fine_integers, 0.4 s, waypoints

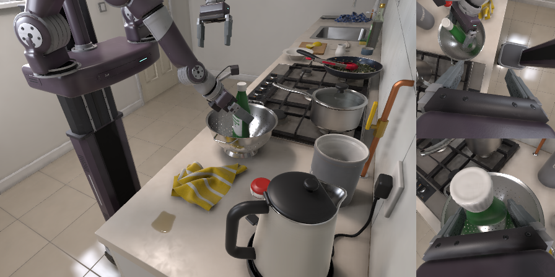R 530 94 147, 48 52 -71, 74 -68 1, 94. L 370 208 332, 13 -39 -91, -99 -4 -13, 94. Camera 824 -604 553, -44 71 -56, 87 49 -6
53046,9379,14729,-24279,-10687,-10091,9400,37016,20845,33192,20622,-20347,5599,9400

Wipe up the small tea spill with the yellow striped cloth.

48646,2359,20428,-24693,-10224,-10159,9400,36928,20820,33225,20631,-20355,5594,9400
